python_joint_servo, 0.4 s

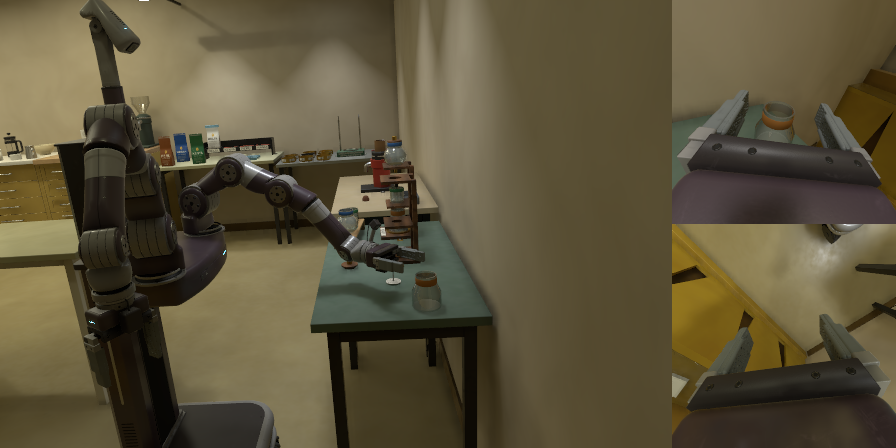R joints 77 15 18 108 0 39 -46, 139 -536 849, 0 0 -100, 52 85 1, 94. L joints -9 56 48 37 -38 -57 -156, 700 -32 823, 76 -65 0, -65 -76 1, 94. Torso joints 571. Base. Camera 582 -1294 1303, -6 96 -27, 100 4 -8
right.servo_j([1.351, 0.268, 0.311, 1.879, 0.007, 0.687, -0.806])
right.gripper.move(0.094)
left.servo_j([-0.158, 0.973, 0.842, 0.640, -0.671, -1.003, -2.723])
left.gripper.move(0.094)
torso.move(0.571)
base.move(0.000, 0.000, 0.000)

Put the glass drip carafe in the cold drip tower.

right.servo_j([1.351, 0.269, 0.311, 1.879, 0.007, 0.686, -0.806])
left.servo_j([-0.184, 1.248, 0.649, 0.472, -0.677, -0.929, -2.681])
left.gripper.move(0.089)
